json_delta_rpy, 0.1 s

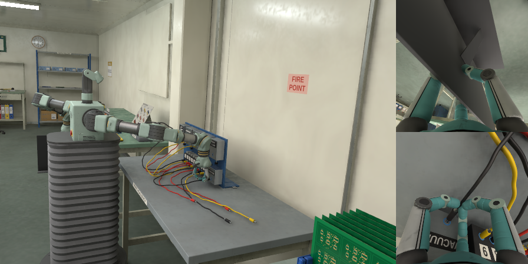R 608 -447 35, 3 0 -100, -5 100 0, 2, tips 0 -13 133, 7 5 132, -5 4 133. L -65 677 51, -2 25 -97, 3 -97 -25, 0, tips 0 7 147, 5 -6 146, -4 -6 145. Base. Camera -197 -2078 650, 41 89 -18, 91 -41 6

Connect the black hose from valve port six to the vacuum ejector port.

{"right": {"position": {"x": 0.4, "y": 0.0, "z": -0.2}, "rotation": {"roll": -0.1, "pitch": -1.8, "yaw": 0.0}, "grip": 0.00, "thumb": {"thumb_x": 0.0, "thumb_y": 1.5, "thumb_z": -0.6}, "index": {"index_x": -1.0, "index_y": 0.0, "index_z": 0.0}, "middle": {"middle_x": 0.8, "middle_y": -1.5, "middle_z": -0.8}}, "left": {"grip": 0.40}}
